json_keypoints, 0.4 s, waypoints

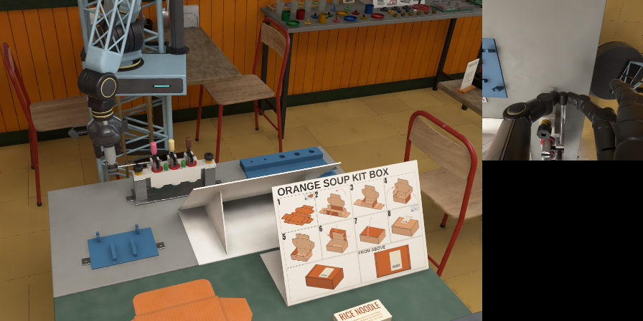R 519 2 912, 0 3 -100, -97 -24 -1, 8, tips 0 -16 174, 30 95 177, 0 15 177, -30 95 176. Base. Camera 1815 248 1786, -83 10 -55, 9 99 3
{"arm": {"points": [518.4, -1.0, 1032.4, 531.9, 5.4, 912.5, 505.1, -1.2, 912.3], "thumb": [0.0, -16.1, 174.5], "index": [30.3, 94.8, 176.5], "middle": [0.0, 14.8, 177.0], "ring": [-30.3, 94.8, 176.2]}, "base": [0.0, 0.0, 0.000]}

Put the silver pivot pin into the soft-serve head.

{"arm": {"points": [516.0, 9.5, 1033.0, 525.8, 15.1, 913.2, 506.4, 10.3, 913.0], "thumb": [0.0, 3.4, 165.4], "index": [30.3, 94.7, 176.6], "middle": [0.0, -16.9, 160.4], "ring": [-30.3, 94.7, 176.3]}, "base": [0.1, 0.1, 0.000]}
